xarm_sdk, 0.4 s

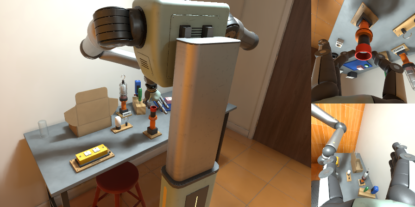R 521 -270 1423, 18 97 -14, 93 -12 34, 126, tips 0 -75 145, 23 74 147, 0 74 147, -23 74 147. L 392 -111 947, 25 -25 -94, 71 71 0, 34, tips 0 27 145, 23 -84 143, 0 -24 146, -23 -84 143. Camera -589 459 1518, 77 -46 -43, -49 -87 5
right.set_servo_cartesian([520.5, -270.0, 1422.7, 112.2, -68.4, 148.9])
right.set_gripper_position(850)
right.move_thumb(0.0, -75.3, 145.1)
right.move_index(23.0, 73.6, 146.7)
right.move_middle(0.0, 73.6, 146.7)
right.move_ring(-23.0, 73.6, 146.7)
left.set_servo_cartesian([391.7, -111.2, 947.5, 179.7, 20.7, 134.8])
left.set_gripper_position(227)
left.move_thumb(0.0, 27.2, 144.6)
left.move_index(23.0, -84.0, 143.1)
left.move_middle(0.0, -24.2, 146.1)
left.move_ring(-23.0, -84.1, 143.1)

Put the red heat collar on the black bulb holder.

right.set_servo_cartesian([520.5, -269.6, 1422.8, 112.3, -68.4, 148.8])
left.set_servo_cartesian([392.0, -110.8, 938.6, 179.7, 20.7, 134.8])
left.set_gripper_position(129)
left.move_thumb(0.0, 14.2, 141.1)
left.move_index(23.0, -88.2, 140.2)
left.move_middle(0.0, -6.3, 140.4)
left.move_ring(-23.0, -88.3, 140.2)
